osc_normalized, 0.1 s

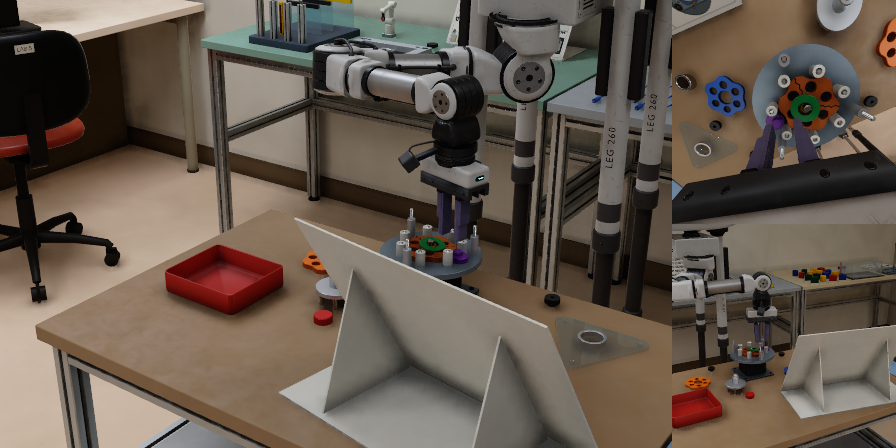R 651 77 915, 0 0 -100, -31 -95 0, 26. Base. Camera 2000 778 1591, -75 -52 -40, -56 83 -1

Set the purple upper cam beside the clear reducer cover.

[0.006, 0.020, -0.012, 0.000, 0.001, 0.104, 0.53, 0.000, 0.000, 0.000]
